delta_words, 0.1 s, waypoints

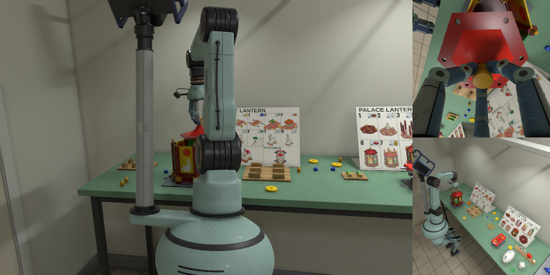R -36 216 1302, 1 100 -1, 22 1 98, 15, tips 0 -13 146, 14 8 146, -14 9 146. Base. Camera 1274, -1 21 98, 100 4 0

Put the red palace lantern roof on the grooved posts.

R left 24 down 2 away 8 tipaway 0 close 14t500521488i474484482m524486483 B500500500
